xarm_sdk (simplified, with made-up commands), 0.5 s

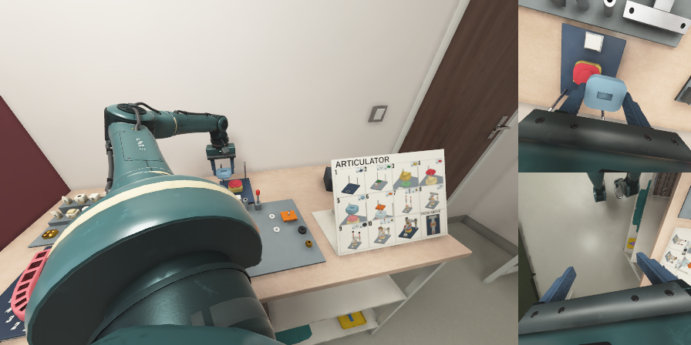R 391 -148 371, 0 0 -100, 0 100 0, 110. L 261 700 118, 0 0 -100, -94 33 0, 63. Base. Head 60 32. Camera 76 77 513, 42 73 -53, 86 -50 0
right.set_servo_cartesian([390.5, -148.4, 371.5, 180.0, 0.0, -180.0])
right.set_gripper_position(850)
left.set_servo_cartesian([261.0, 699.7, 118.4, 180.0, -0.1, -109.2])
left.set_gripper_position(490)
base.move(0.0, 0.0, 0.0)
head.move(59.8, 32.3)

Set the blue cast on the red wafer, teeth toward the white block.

right.set_servo_cartesian([389.4, -147.9, 372.0, 180.0, 0.0, -180.0])
left.set_servo_cartesian([260.1, 700.1, 118.7, 180.0, -0.1, -109.2])
left.set_gripper_position(445)
base.move(40.5, -12.3, 0.0)
head.move(59.7, 32.3)
